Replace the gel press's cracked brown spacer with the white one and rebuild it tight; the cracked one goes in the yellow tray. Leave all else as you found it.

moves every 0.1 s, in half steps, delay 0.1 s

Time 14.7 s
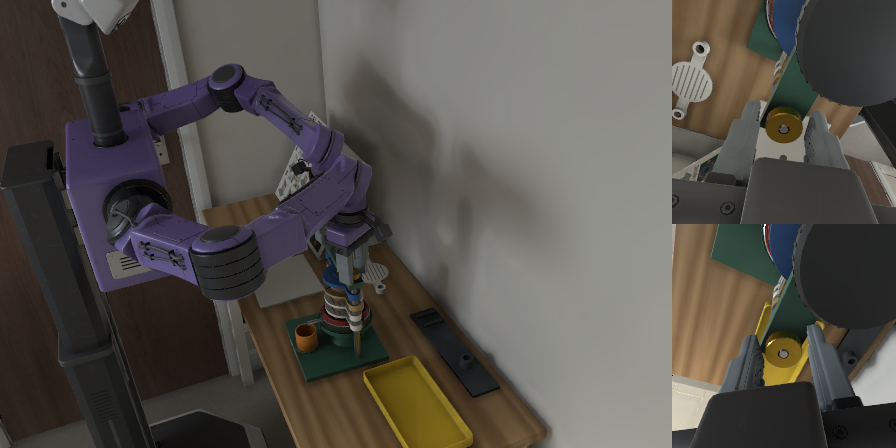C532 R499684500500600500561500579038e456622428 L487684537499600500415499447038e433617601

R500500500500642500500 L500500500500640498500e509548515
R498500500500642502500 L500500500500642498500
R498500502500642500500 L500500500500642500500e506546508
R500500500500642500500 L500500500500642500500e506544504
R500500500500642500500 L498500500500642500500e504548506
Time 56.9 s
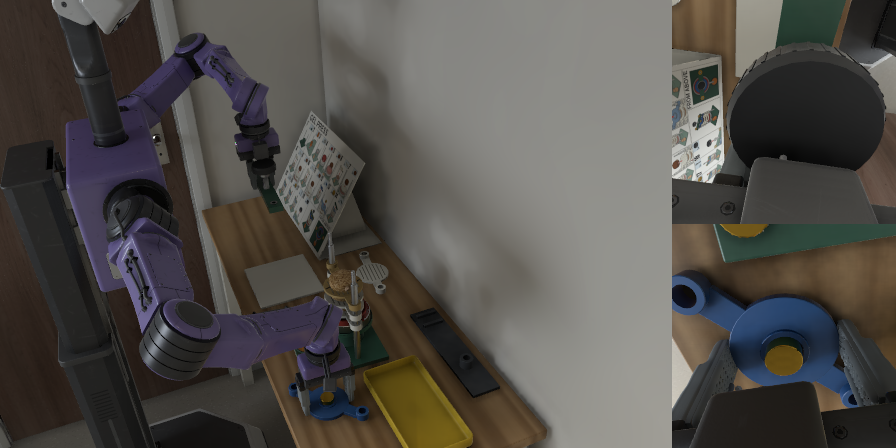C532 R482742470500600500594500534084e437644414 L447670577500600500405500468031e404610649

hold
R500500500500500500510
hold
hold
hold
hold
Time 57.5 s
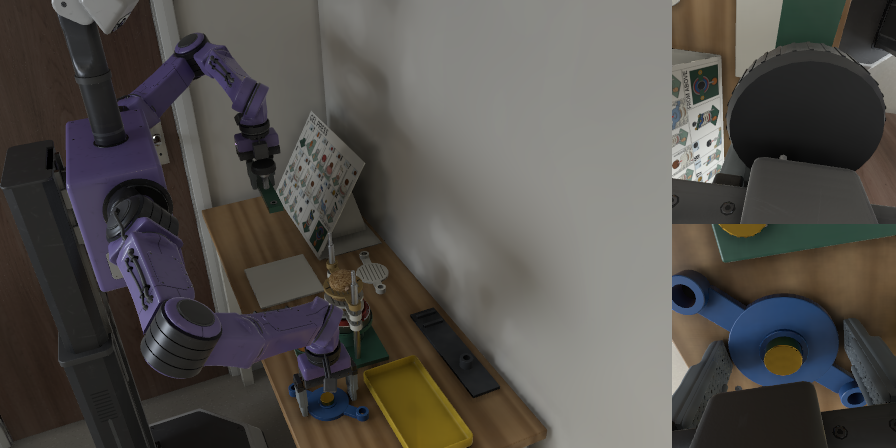C532 R482742470500600500594500534094e438643414 L447670577500600500405500468031e404610649

R498500500
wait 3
R500484500
R500464500
R500426500
R500392500
R500364500
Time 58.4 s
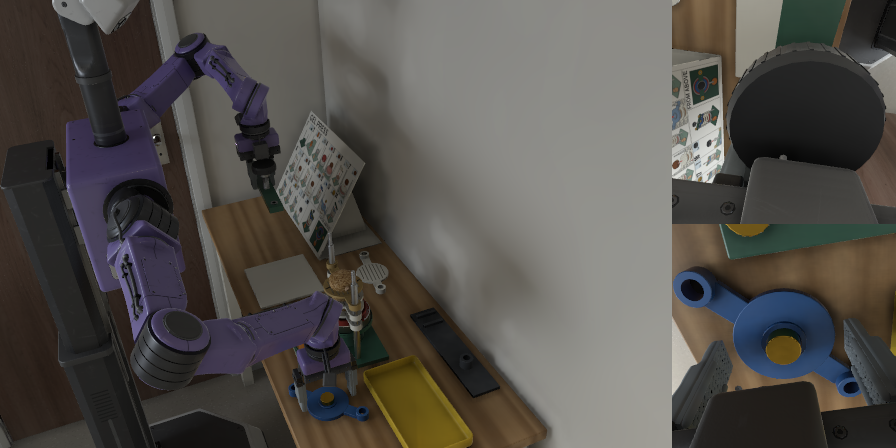C532 R482737471500600500594500534094e432648412 L447670577500600500405500468031e404610649

R500348500498504500500
R500340506498510500500
R503336514498522500500
R506336528500538502500
R508340540500558502486
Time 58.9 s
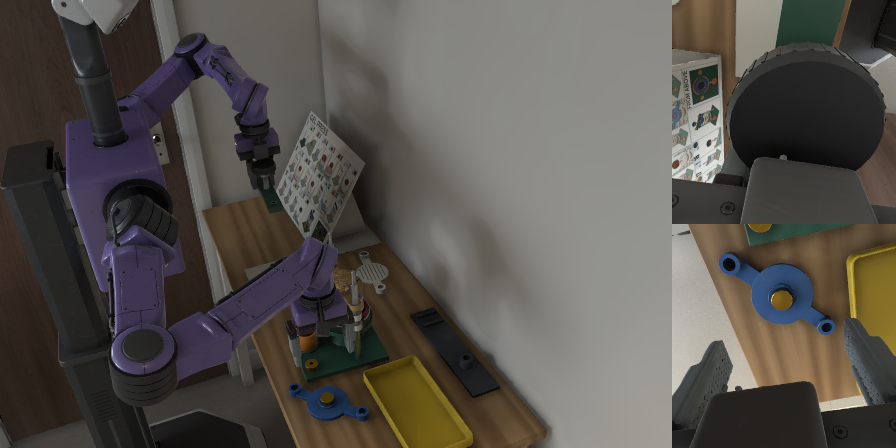C532 R483706471501600500596499529094e424652411 L447670577500600500405500468031e404610649

R512358557500580502500
R514380569500596502500
R515412577500606502500
R517440579500612502500
R517466579500612500500
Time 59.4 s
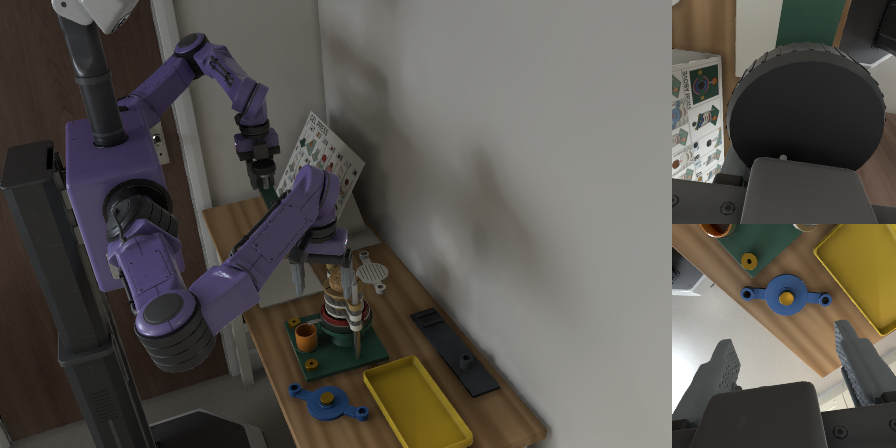C532 R485677483500600500596500472080e438638414 L447670577500600500405500468031e404610649

R517482577500614500500
R517492577500614500500
R517496577500614500500
R517498579500612500500
R517500579500612500500
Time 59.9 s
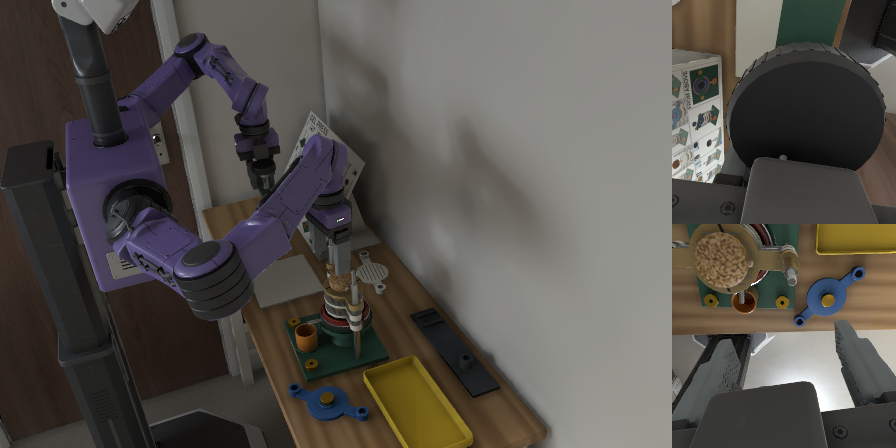C532 R488673498500600500551500414080e452624425 L447670577500600500405500468031e404610649

R517500577502610498500
R514504571502606498500e534450562
R512518559502588498500e529466552
R509536544502564500500e525484541
R506546526502538500500e518498525
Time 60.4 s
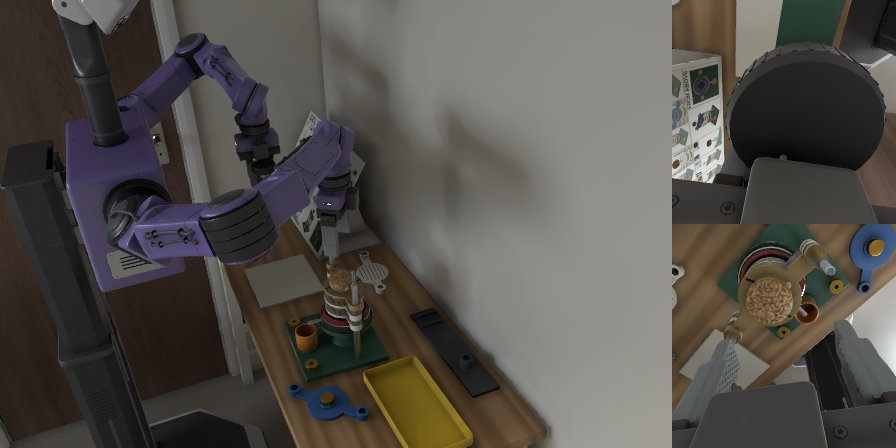C532 R492673514500600499473499404080e460612438 L447670577500600500405500468031e404610649

R503548512e513510511
R500532502
R500516500
hold
hold
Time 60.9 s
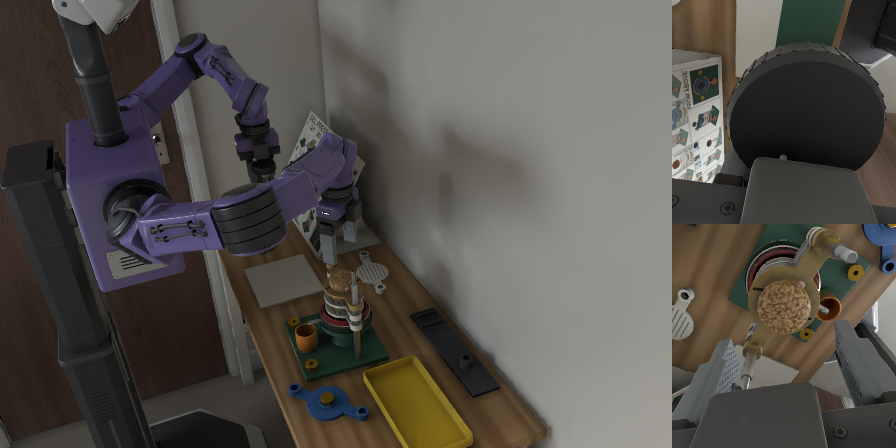C532 R493681518500600500452500412080e463612441 L447670577500600500405500468031e404610649

hold
R500514500
R498532498
R498558498
R498578500e516528507
R500584500e519532511
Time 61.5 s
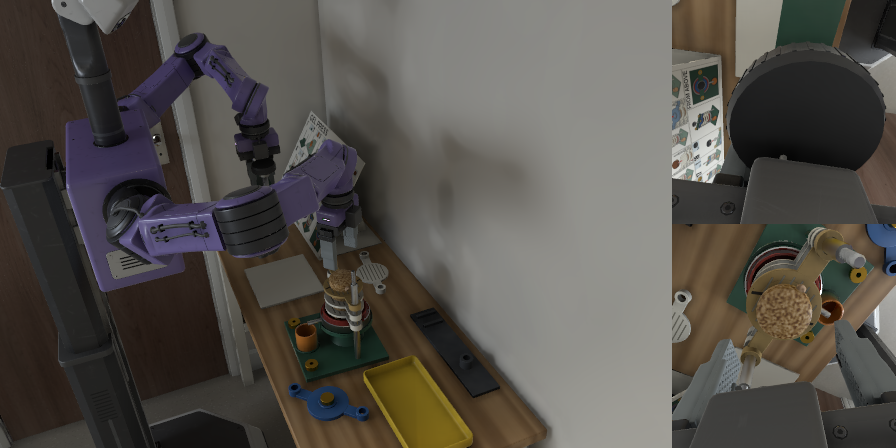C532 R493686518500600500452500412080e464614441 L447670577500600500405500468031e404610649

R500578500e517530509
R500558500e513524509
R498538500500500500497
R498520500
R500508500500500498497
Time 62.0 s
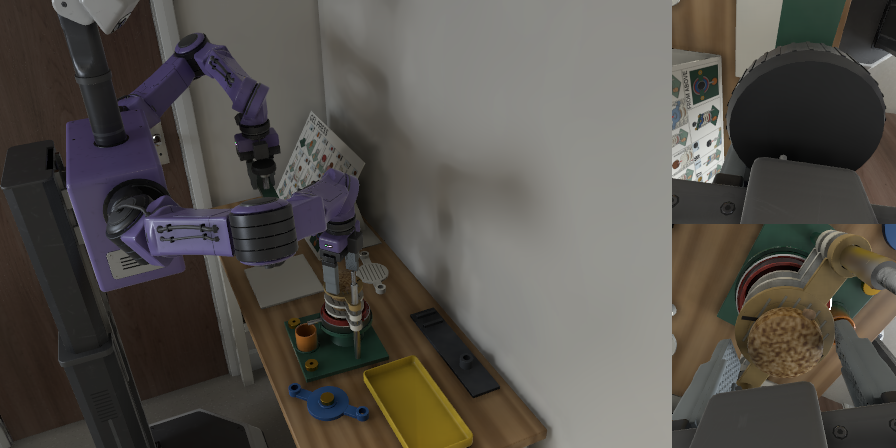C532 R493701518499600500452500412077e467619443 L447670577500600500405500468031e404610649

hold
R500500500500500500497
hold
R498500500500500500497
R498500500
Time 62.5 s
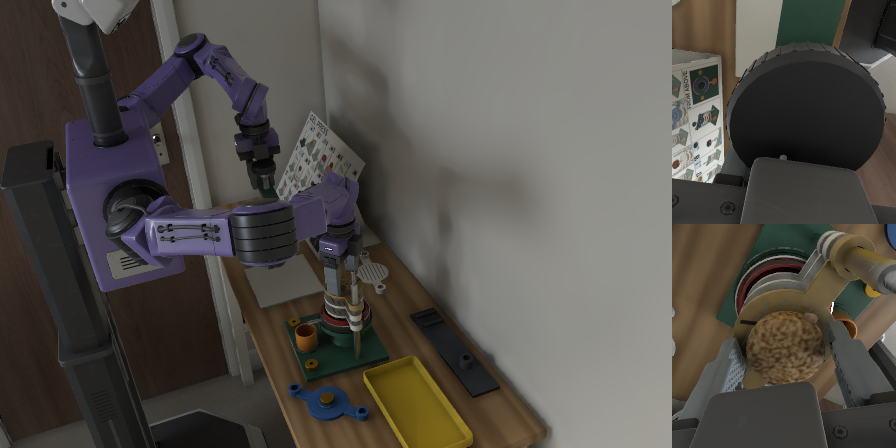C532 R493702518500600500452500412071e467620443 L447670577500600500405500468031e404610649

R498500500500500500497
hold
R500500500500500500497
hold
R500500500500500500497
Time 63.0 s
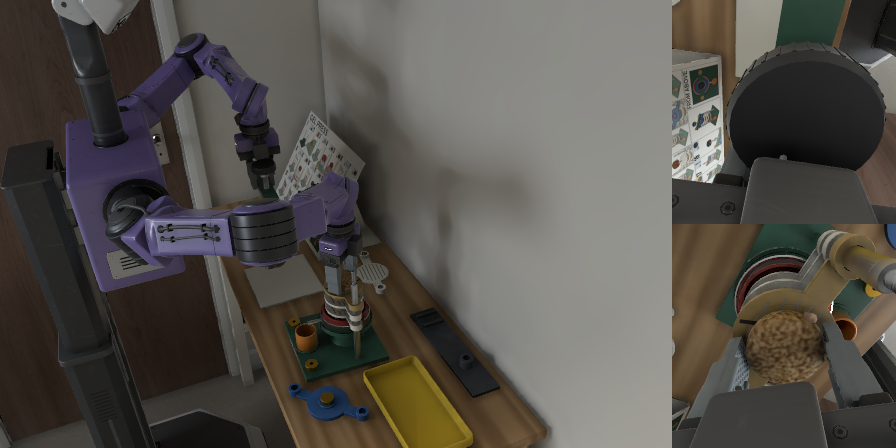C532 R493702518500600500452500412062e467620443 L447670577500600500405500468031e404610649

hold
R500498498500500500497
R500496498
R498482500
R498462500500500500497
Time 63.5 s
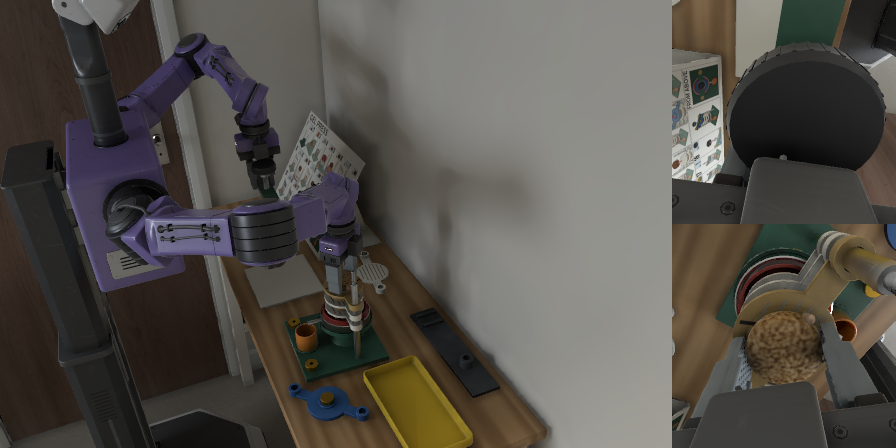C532 R493702518500600500452500412057e467620443 L447670577500600500405500468031e404610649

R500422500
R500388500e479466487
R500370504
R501374510
R510406537500502500500
